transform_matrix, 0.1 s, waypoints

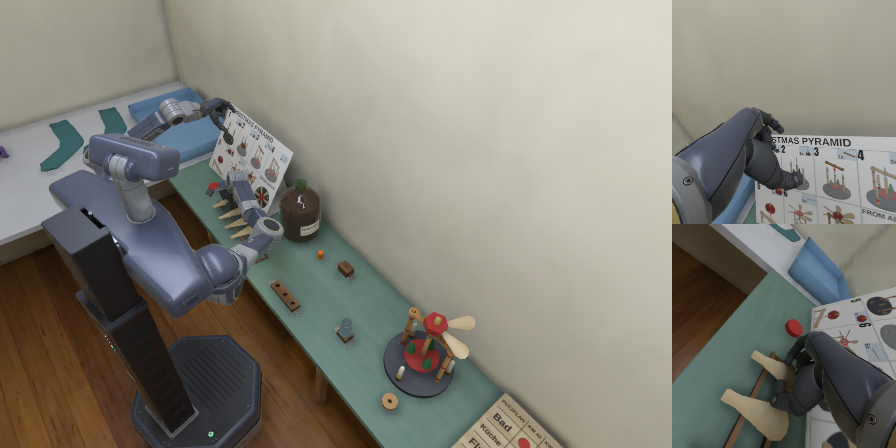R 476 292 21, 0 1 -100, 26 97 1, 14, tips 18 26 107, 18 66 108, 7 44 67, -10 40 59, -21 40 54. L 580 347 341, 52 -24 -82, -82 -40 -41, 48, tips 15 -4 125, 15 -90 126, 6 -44 74, -10 -40 66, -21 -39 59. Base. Camera -268 -823 1304, 55 41 -73, 65 -76 6
right matrix: -0.966 0.258 0.003 0.476 0.258 0.966 0.010 0.292 -0.001 0.011 -1.000 0.021; gripper: 0.014; thumb: 0.018 0.026 0.107; index: 0.018 0.066 0.108; middle: 0.007 0.044 0.067; ring: -0.010 0.040 0.059; little: -0.021 0.040 0.054
left matrix: 0.226 -0.821 0.524 0.580 -0.885 -0.398 -0.240 0.347 0.406 -0.410 -0.817 0.341; gripper: 0.048; thumb: 0.015 -0.004 0.125; index: 0.015 -0.090 0.126; middle: 0.006 -0.044 0.074; ring: -0.010 -0.040 0.066; little: -0.021 -0.039 0.059
base: 0.000 0.000 0.000

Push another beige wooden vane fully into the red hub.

right matrix: -0.964 0.265 0.005 0.475 0.265 0.964 0.011 0.292 -0.002 0.012 -1.000 0.028; gripper: 0.000; thumb: 0.017 0.027 0.105; index: 0.018 0.061 0.106; middle: 0.007 0.044 0.066; ring: -0.010 0.041 0.058; little: -0.020 0.040 0.055
left matrix: 0.227 -0.821 0.524 0.580 -0.886 -0.398 -0.240 0.347 0.405 -0.410 -0.817 0.341; gripper: 0.049; middle: 0.006 -0.044 0.073
